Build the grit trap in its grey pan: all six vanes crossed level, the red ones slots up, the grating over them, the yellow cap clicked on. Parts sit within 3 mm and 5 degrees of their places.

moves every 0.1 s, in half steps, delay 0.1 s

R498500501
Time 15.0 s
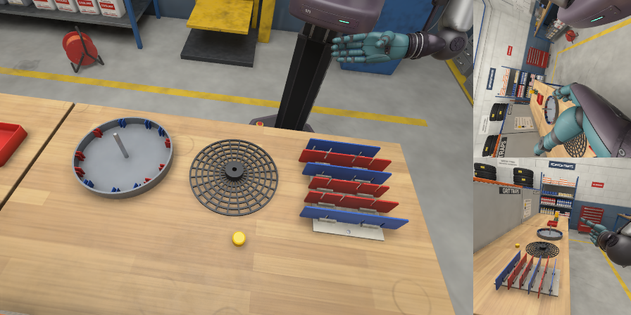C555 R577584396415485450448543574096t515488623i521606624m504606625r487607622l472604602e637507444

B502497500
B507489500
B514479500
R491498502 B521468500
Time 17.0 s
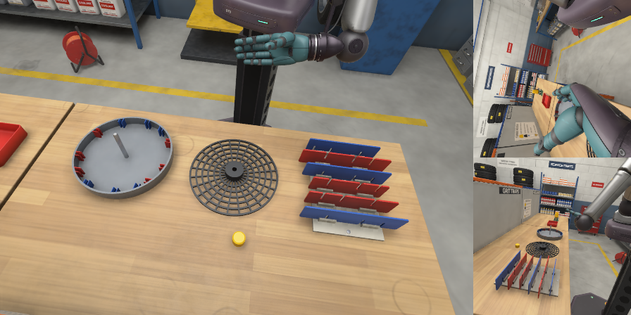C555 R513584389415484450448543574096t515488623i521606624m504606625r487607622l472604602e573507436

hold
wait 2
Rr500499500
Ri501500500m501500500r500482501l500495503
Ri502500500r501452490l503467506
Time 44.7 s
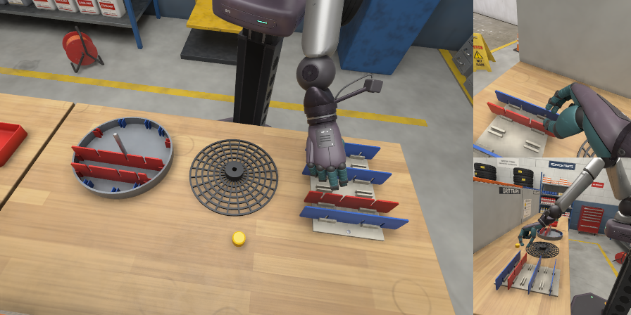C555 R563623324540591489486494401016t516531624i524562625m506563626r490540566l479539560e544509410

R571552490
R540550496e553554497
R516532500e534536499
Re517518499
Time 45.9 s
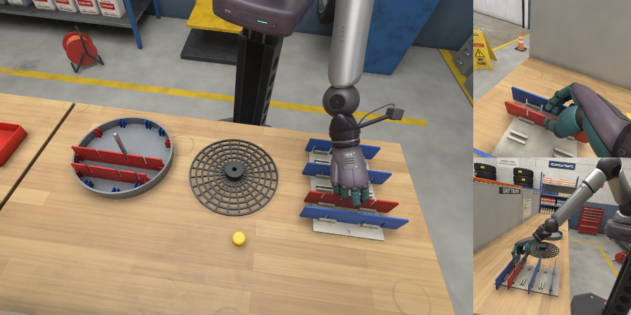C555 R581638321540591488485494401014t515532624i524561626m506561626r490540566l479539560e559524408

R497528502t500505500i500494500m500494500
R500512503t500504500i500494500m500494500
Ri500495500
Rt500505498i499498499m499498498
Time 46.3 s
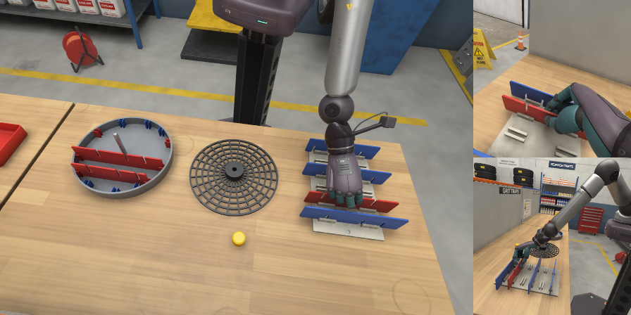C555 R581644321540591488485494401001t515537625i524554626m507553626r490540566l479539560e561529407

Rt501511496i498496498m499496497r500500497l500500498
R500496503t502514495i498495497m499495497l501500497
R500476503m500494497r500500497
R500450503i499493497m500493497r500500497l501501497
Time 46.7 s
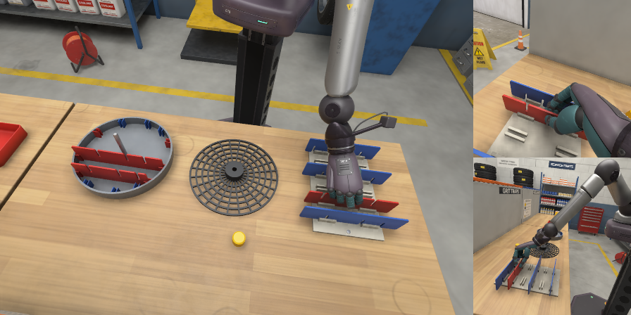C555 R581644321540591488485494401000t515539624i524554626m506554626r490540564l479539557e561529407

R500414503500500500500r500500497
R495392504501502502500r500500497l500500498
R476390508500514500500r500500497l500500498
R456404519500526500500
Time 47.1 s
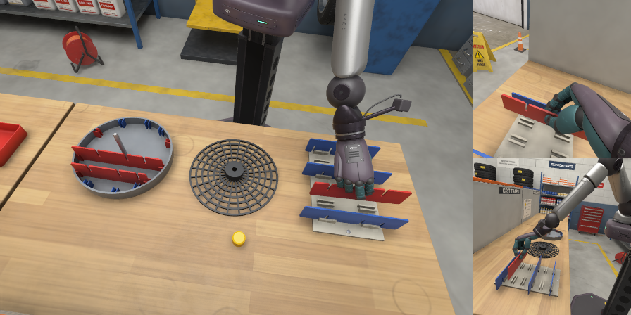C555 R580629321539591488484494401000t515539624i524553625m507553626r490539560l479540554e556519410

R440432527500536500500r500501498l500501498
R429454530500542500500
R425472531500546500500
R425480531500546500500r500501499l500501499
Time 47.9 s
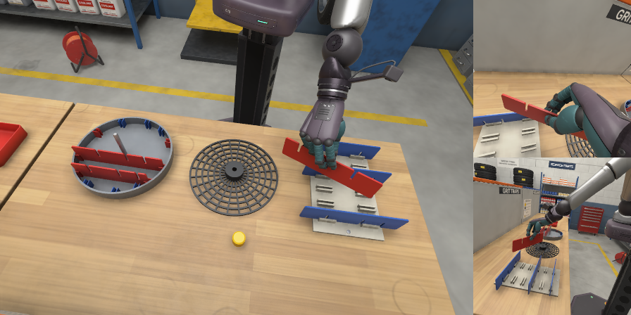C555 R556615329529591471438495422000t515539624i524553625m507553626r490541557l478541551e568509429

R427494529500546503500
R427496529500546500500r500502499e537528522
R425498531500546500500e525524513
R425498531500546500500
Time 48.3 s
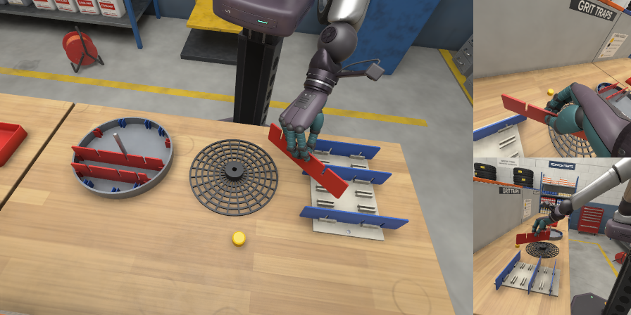C555 R542615334519591464418494443000t515539624i524553625m507553626r490543556l478542551e576513434

R427498529501546502500
R425498528500546500500
R425500528500546500500
R425500528500546500500
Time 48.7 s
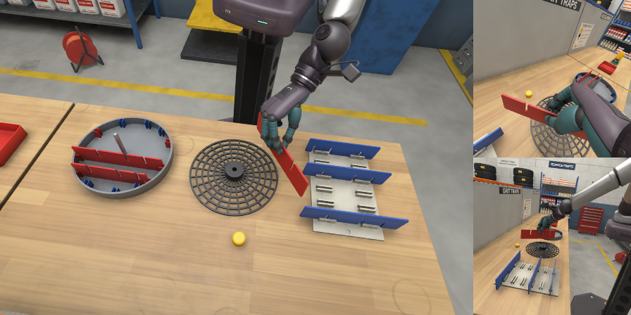C555 R530615338509591460407494465000t515539624i524553625m507553626r490543556l478542551e579517435

R425498528500546503500
R425498528498546501500
R425498528500546500500
R425498528500546500500
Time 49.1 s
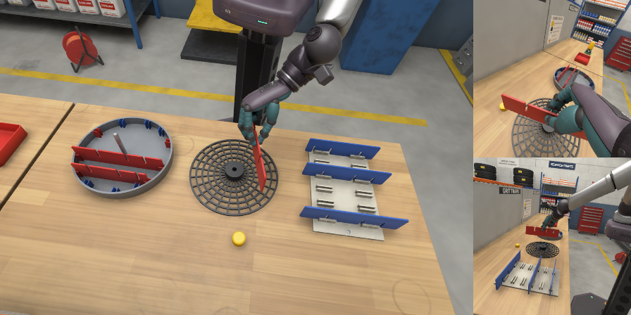C555 R515615343496591459400494496000t515539624i524553625m507553626r490543556l478542551e581522433

R427498527500546500500
R427498527500546500500
R427498527500546500500
R425498528500546500500e474516457
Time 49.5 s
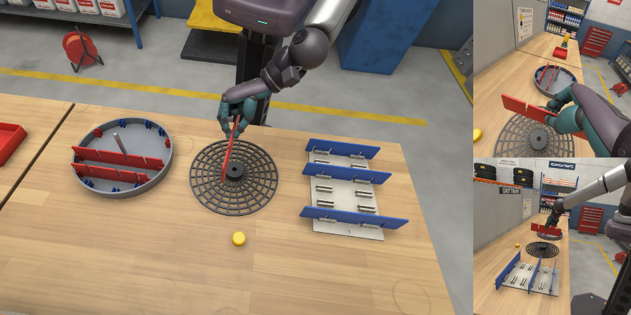C555 R501615348485591462403494525000t515539624i524553625m507553626r490543556l478542551e580525428

R425498528500546500500
R424498526500546500500
R424498526501546502500
R426498525500546500500
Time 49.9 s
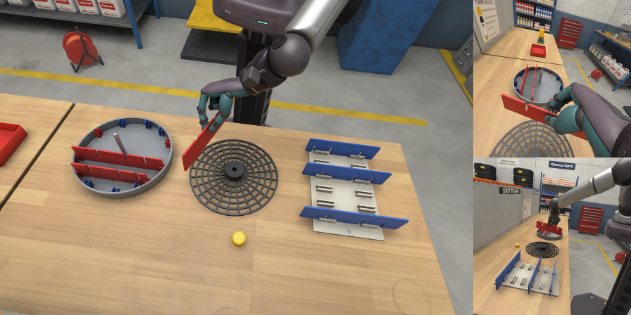C555 R487615353474591468415494552000t515539624i524553625m507553626r490543556l478542551e575528420

R427498527500544500500
R425498528500544500500
R424498526500546500500
R424498526500546500500
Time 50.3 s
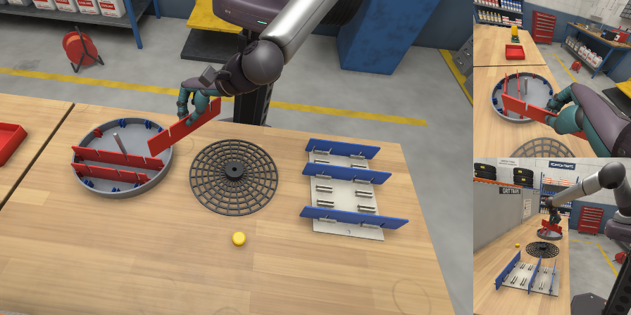C555 R475615357467591475430494571000t515539624i524553625m507553626r490543556l478542551e567532411

R424498526500546500500
R424498526500544500500
R424498526500546500500
R424498526500546500500
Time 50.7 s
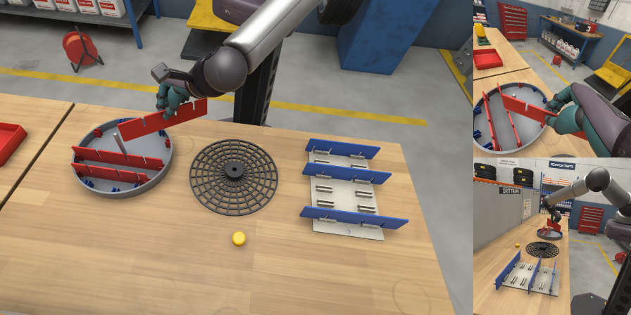C555 R460614362461591487456494589000t515539624i524553625m507553626r490543556l478542551e556536402

R423498525500546500500
R423498525500544500500
R424498526497544500500
R424500526498546501500
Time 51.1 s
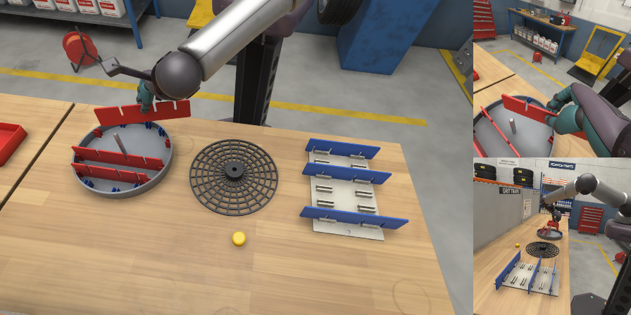C555 R446614366459591499483493598000t515539624i524553625m507553626r490543556l478542551e541540394

R424512526498546501500
R426530525500544500500
R442562520499532498500
R464584513499520498500
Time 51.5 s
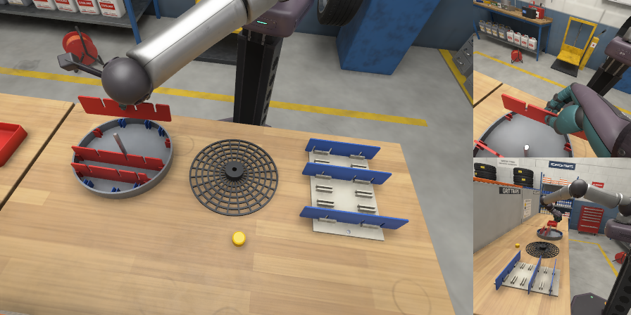C555 R433618371460591510511494599000t515539624i524553625m507553626r490543556l478542551e522546389

R485582507
R497562505
R498534504
hold
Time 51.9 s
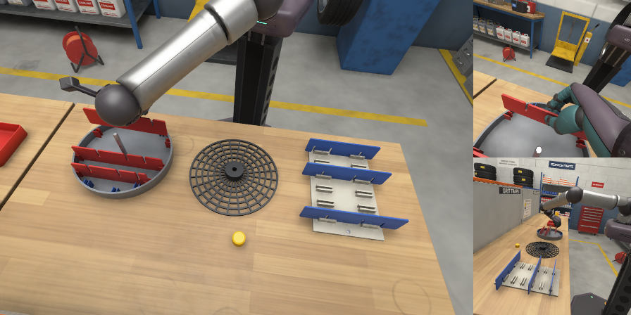C555 R430631372461591512517494598000t515539624i524553625m507553626r490543556l478542551e513555387

hold
hold
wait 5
R498510504500502497500
R495522504498502494500
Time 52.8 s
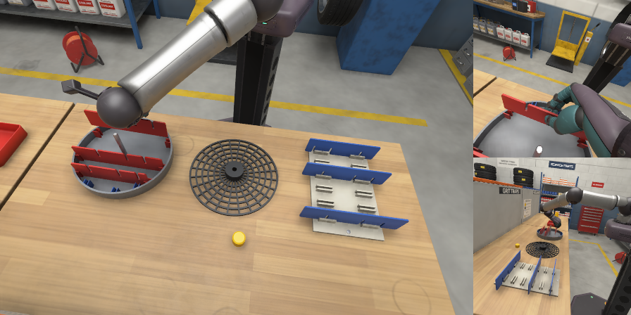C555 R430632372461591512517494598000t515539624i524553625m507553626r490543556l478542551e513556387

R495530504498502494500
R497530502
R500532503
R498536504
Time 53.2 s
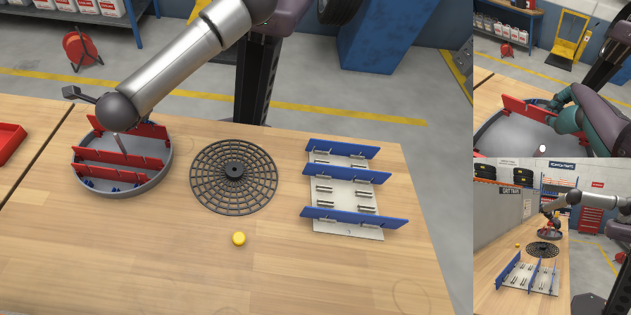C555 R429637372464592512518494598000t515539624i524553625m507553626r490543556l478542551e510558387

R500536503
R500532503
R500520503
hold
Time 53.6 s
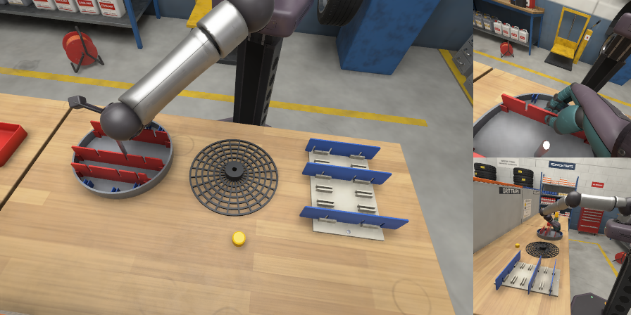C555 R429643372464592512518494598000t515539624i524553625m507553626r490543556l478542551e509562387

hold
R500500503t501510497i498496499m499494497
R500498503t500503499i499499499m500498499
Rt500499500i500501500m500501500
R500494503t500497500i501503500m500503500
R500474503t500495500i501505500m500505500
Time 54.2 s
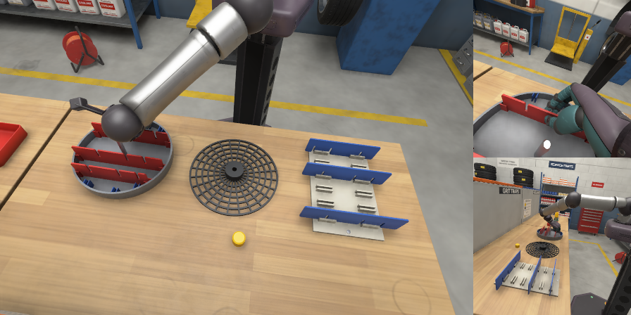C555 R429644372464592512518494598001t515538624i524554625m507554626r490543556l478542551e509562387

R501450502t500492500i500508500m500509500r500498504l500498503
R506418501500496500500t500496500i499506500m500506500l501497505e526454500
R515402496500490500500r500498507l500499503e542444502
R534410489500478497500r500500504l501499505e565444505
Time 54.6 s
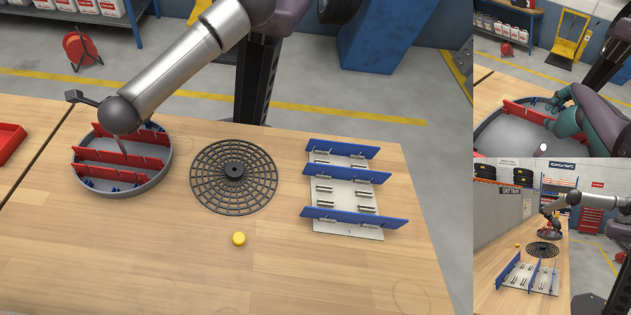C555 R430637372464592511517494598016t515531624i524562625m507562626r490542559l478540554e511557387

R554434481500466497500r500500504
R568460477502458499500l501499504
R570476476500456500500r500500502
R570488476502456499500l500500501
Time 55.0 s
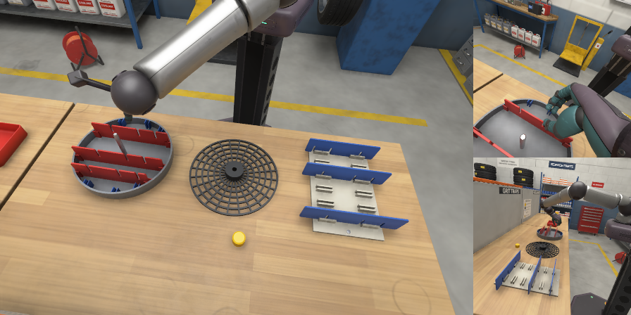C555 R436624369464593506502494600016t515531624i524562625m507562626r490541564l479539558e525548389

R569492474502456499500r500499501
R569496474502456499500r500499501
R570498476500456497500
R570500476500456497500
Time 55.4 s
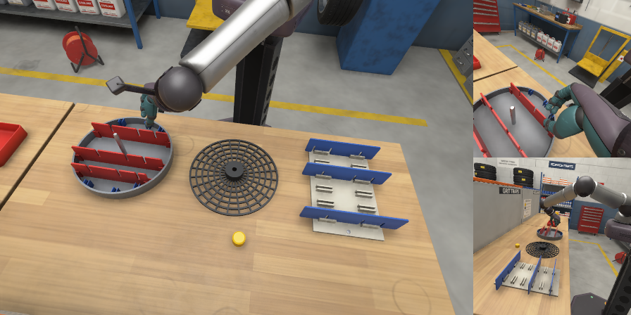C555 R451622363464593495471494596016t515531624i524562625m507562626r490540566l479539560e541543393

R569498474500454497500
R569498474502454499500
R569498474502456499500
R569500474500456500500
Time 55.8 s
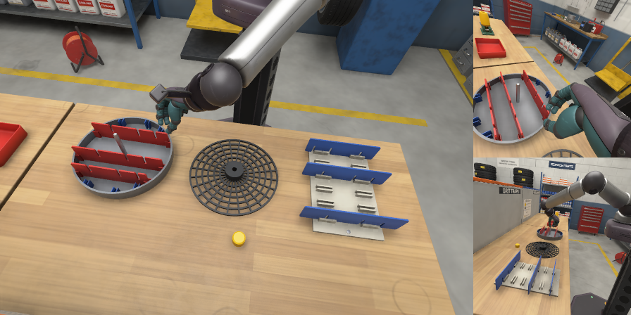C555 R462622358467594487448494585016t515531624i524562625m507562626r490540566l479539560e554539399

R569500474500456500500
R569498474502454499500
R569498474502454499500
R569498474502456499500
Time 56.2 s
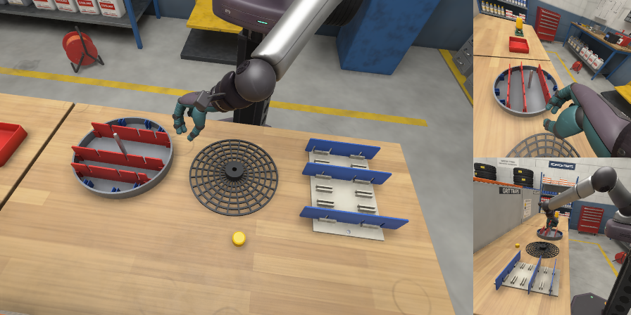C555 R476622352473594479424493565016t515531624i524562625m507562626r490540566l479539560e564535407

R567500475502456499500
R566498474502456499500
R566500474502454499500
R567498473502454499500
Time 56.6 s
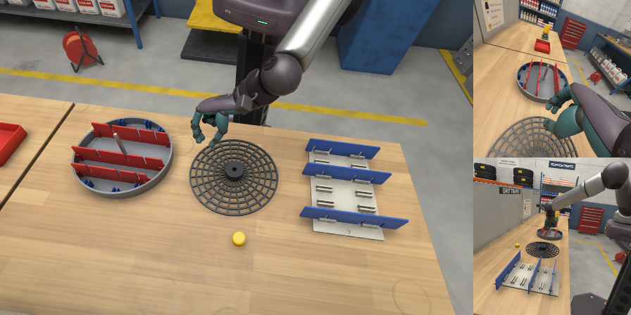C555 R489622347481594473409493542016t515531624i524562625m507562626r490540566l479539560e570532413

R570498473500454500500
R567498473500456500500
R569500474500456500500
R567498473502456499500
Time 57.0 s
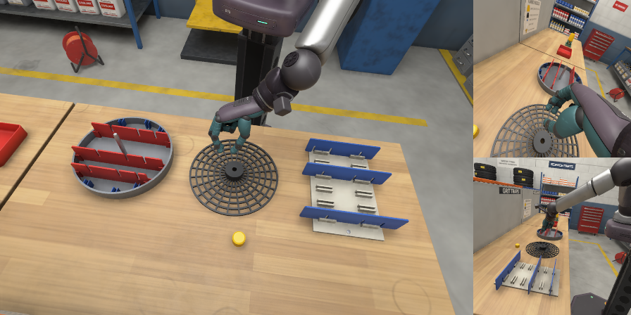C555 R502622341489595470401493514016t515531624i524562625m507562626r490540566l479539560e574529419

R567498473502454499500
R567498473503454500500
R567498473501456502500
R567498473500456500500
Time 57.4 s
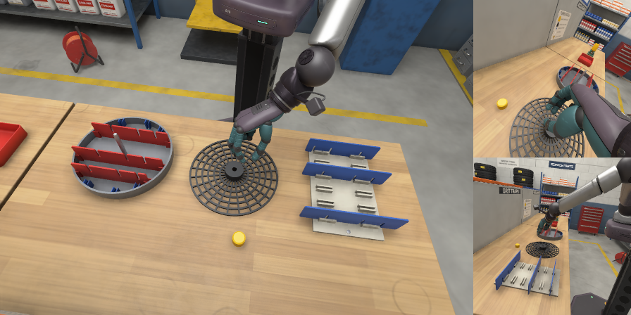C555 R514622336498595469401493486016t515531624i524562625m507562626r490540566l479539560e576525423

R567498473500456500500
R567498473502454499500
R567498473501454502500
R566500471501454502500
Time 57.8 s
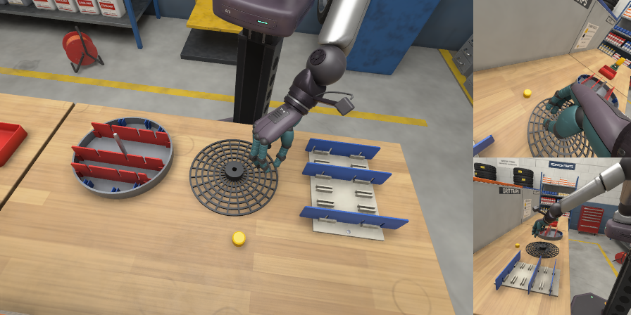C555 R527622330506595471409493459016t515531624i524562625m507562626r490540566l479539560e575522424

R568498470500456500500
R568498470500456500500
R567498473500456500500
R567500473501454502500
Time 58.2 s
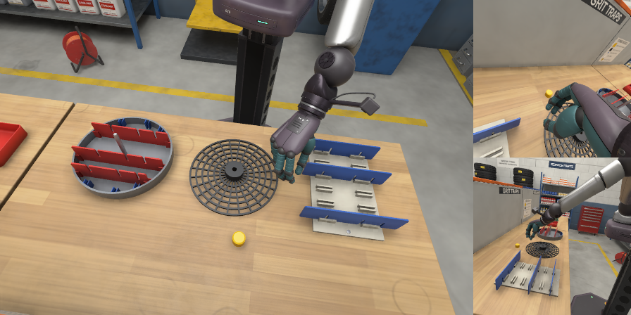C555 R540623325513596474424493436016t515531624i524562625m507562626r490540566l479539560e572519423

R569500471500454500500
R568504470500454500500
R568506470500456500500
R568510470501456502500
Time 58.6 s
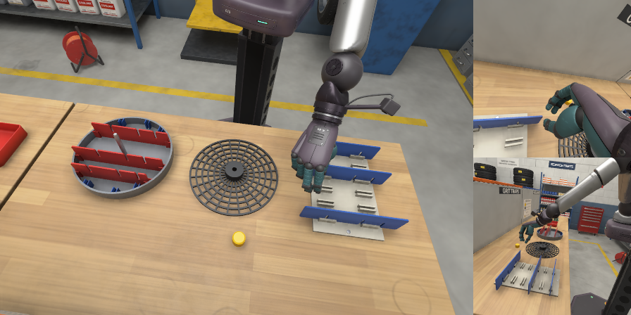C555 R553623319519596480445493417016t515531624i524562625m507562626r490540566l479539560e565516419

R567516473501456502500
R566526474500456500500
R562534475500458500500
R548542480500468500500
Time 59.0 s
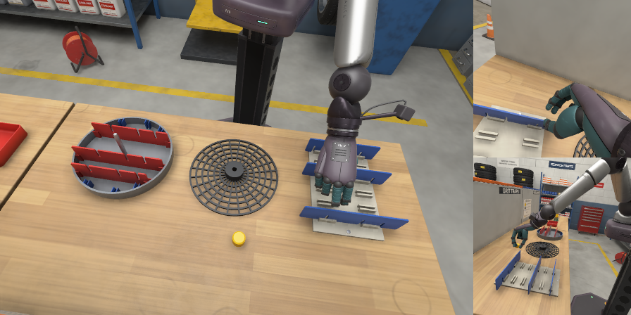C555 R565627314522597486470493405016t515531624i524562625m507562626r490540566l479539560e556517411

R531544488500480500500
R515532496499490498500
hold
hold
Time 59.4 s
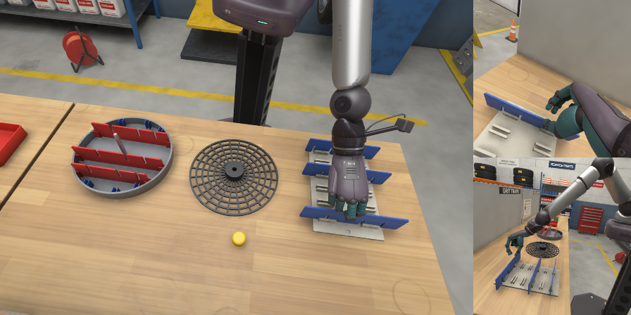C555 R572634311524597490485493401016t515531624i524562625m507562626r490540566l479539560e551523404

hold
R501520504
R502540506502498499500t500505500i500495500m500494500
R504550505
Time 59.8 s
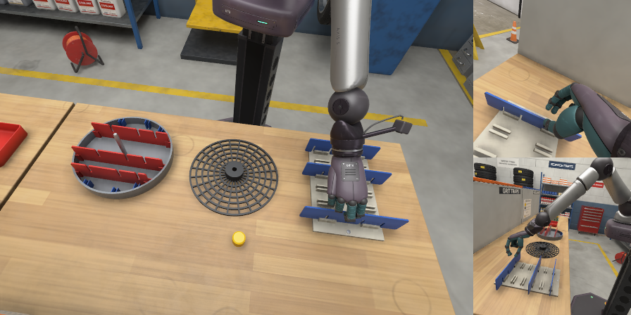C555 R572635311524596490486493401016t515531624i524562625m507562626r490540566l479539560e551524404

R500544503t500505500i500494500m500494500
R500526503t500505500i500494500m500494499
R498512504t500504500i500494500m500494500
Ri500495500m500498500
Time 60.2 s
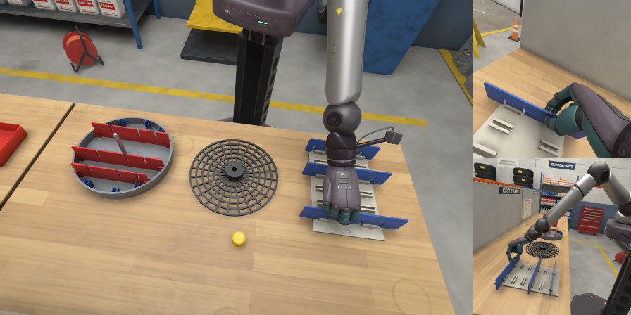C555 R573644311525596491487494401003t515537624i524556626m507555626r490540566l479539560e552530402

Rt500505498i499498498m499498498
Rt501510496i499497498m499496497r500500497l500500498
R500496503t501514495i498495497m499494497l501500497
R500476503t501512496r500500497
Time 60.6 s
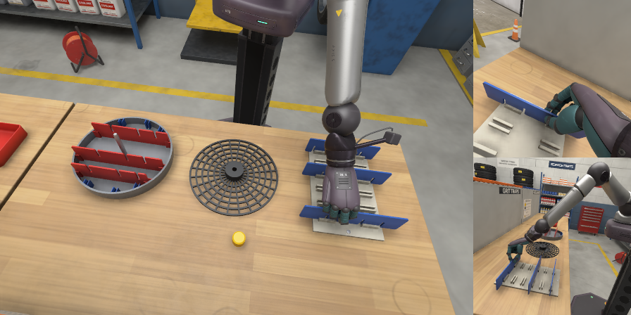C555 R573644311525596491487494401001t515538625i524553626m506554625r490540566l479539559e552530402

R500450503r500500497l501501497
R498416501i499494498r500500497
R494392502500502500500r500500497l500500498
R473386511500510500500m500494497r500500497l500500498
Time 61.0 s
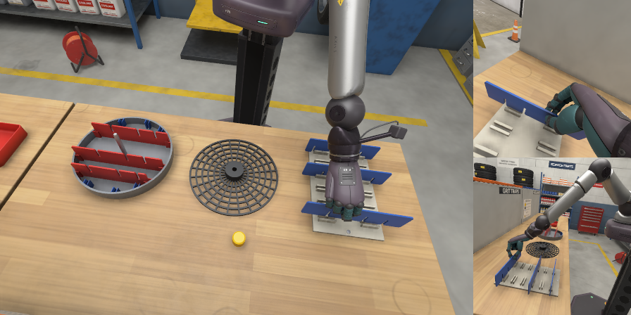C555 R573637311525596491487494401000t515539624i523554625m506553625r490540561l479540555e550525403

R444398523500518500500
R414424537500528500500r500501498l500501498
R393448545500534500500
R383470548500540500500
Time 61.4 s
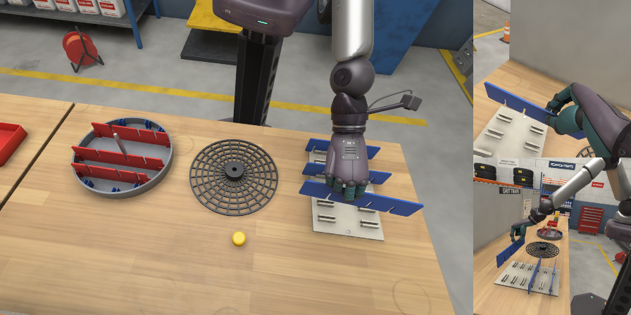C555 R564619314524596488477494403000t515539624i524553625m506553625r490540558l479540553e547510411

R379482549500540500500t501512496r500501499l500501499
R379488549500542500500
R376492549501542502500
R376496549501542502500r499501499
